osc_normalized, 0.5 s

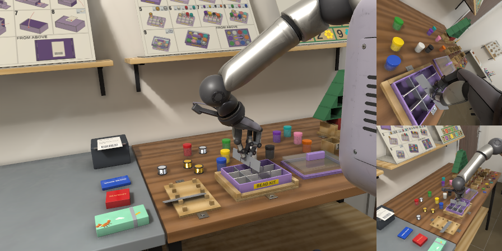R 487 -24 93, 0 0 -100, 21 -98 0, 0, tips 13 32 104, 20 44 105, 6 44 106, -9 35 51. Base. Camera -138 321 367, 92 -29 -26, -32 -95 -7

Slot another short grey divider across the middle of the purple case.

[0.049, -0.165, -0.125, 0.003, 0.002, -0.266, 1.00, 0.000, 0.000, 0.000, 0.000, 0.000, 0.000, 0.000, 0.000, 0.000, 0.000, 0.000, 0.000, 0.000, 0.000, 0.000]
